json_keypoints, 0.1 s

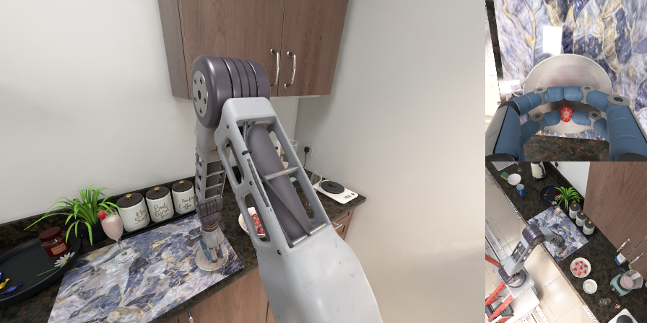R 682 0 14, 0 0 -100, 99 13 0, 0, tips 19 -8 130, 18 4 131, -18 15 130, -18 -15 130. Base. Camera 231 142 611, 78 -48 -40, -52 -85 0
{"arm": {"points": [682.4, 0.6, 134.1, 672.3, -1.1, 14.1, 692.1, 1.4, 14.1], "thumb": [18.7, -8.3, 130.3], "index": [18.4, 4.0, 130.7], "middle": [-18.4, 15.2, 129.9], "ring": [-18.4, -15.3, 129.8]}, "base": [0.0, 0.0, 0.000]}

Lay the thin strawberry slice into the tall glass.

{"arm": {"points": [682.5, 0.6, 144.1, 672.3, -1.1, 24.1, 692.1, 1.4, 24.1], "thumb": [18.7, -6.1, 129.0], "index": [18.4, 0.3, 129.0], "middle": [-18.4, 12.7, 128.9], "ring": [-18.4, -12.9, 129.0]}, "base": [0.0, -0.1, 0.000]}
